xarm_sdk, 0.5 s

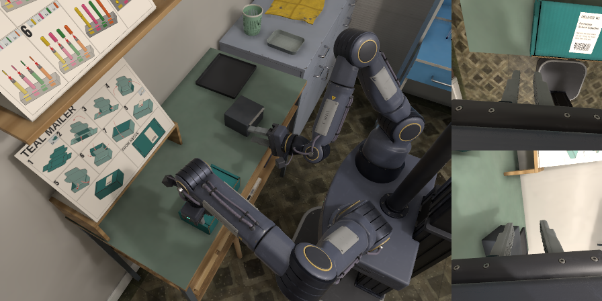R 474 35 1005, 97 -3 -26, 26 -1 97, 40. L 461 377 1032, 0 0 -100, -1 -100 0, 20. Base. Camera 189 662 1928, 30 -47 -83, -87 -49 -4
right.set_servo_cartesian([473.8, 35.5, 1005.1, 104.8, -0.1, 88.4])
right.set_gripper_position(309)
left.set_servo_cartesian([460.8, 377.0, 1032.2, -180.0, 0.1, -0.8])
left.set_gripper_position(155)
base.move(0.0, 0.0, 0.0)

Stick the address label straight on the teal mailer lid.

finish()
